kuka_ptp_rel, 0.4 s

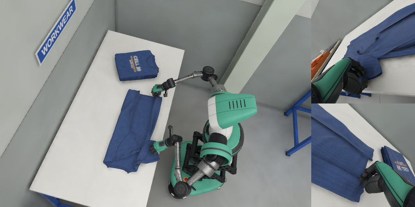R joints 74 66 -65 112 58 -72 46, 542 -259 870, -10 0 -100, 100 -1 -10, 0, tips 12 49 121, 22 53 125, 3 55 126, -12 47 122, -28 49 109. L joints 50 50 -59 137 17 -106 88, 437 165 833, 9 4 -100, -90 -43 -10, 14, tips 16 -37 121, 21 -64 123, 4 -68 124, -12 -69 122, -28 -70 110. Torso joints 192. Base. Camera 477 905 2623, 3 -53 -85, -96 -24 12

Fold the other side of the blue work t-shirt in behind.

L: PTP_REL {A1 0.25, A2 0.02, A3 0.40, A4 -0.63, A5 0.41, A6 0.45, A7 -0.47}
L: GRIP(0.0)
L: SET_thumb({thumb_x 0.9, thumb_y -9.2, thumb_z -2.8})
L: SET_index({index_x -1.1, index_y 8.7, index_z -1.4})
L: SET_middle({middle_x 0.2, middle_y 7.0, middle_z -0.1})
L: SET_ring({ring_x 0.0, ring_y 5.1, ring_z 0.0})
L: SET_little({little_x 0.9, little_y 5.0, little_z 0.0})
